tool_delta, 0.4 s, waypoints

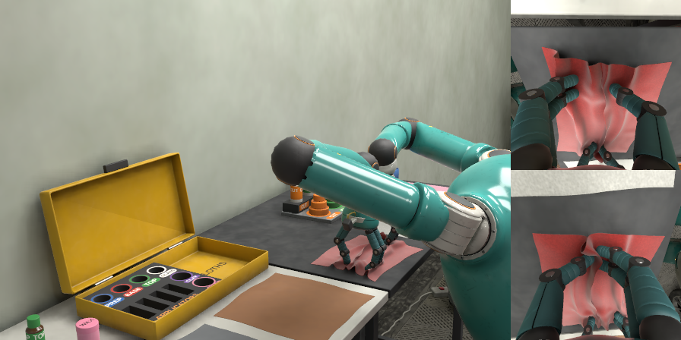R 319 581 1523, 2 100 -2, 82 -3 -58, 1, tips 0 -11 145, 12 8 146, -12 7 146. L 230 579 1379, -3 100 3, -81 -4 58, 44, tips 0 28 146, 12 -32 146, -12 -33 146. Base. Camera 597, -1 24 97, 100 3 0

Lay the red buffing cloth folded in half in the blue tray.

R500500501501500500502t500499500i500501500m500501500 L500498499500500500501t500501500i500500502m500500501 B500500500
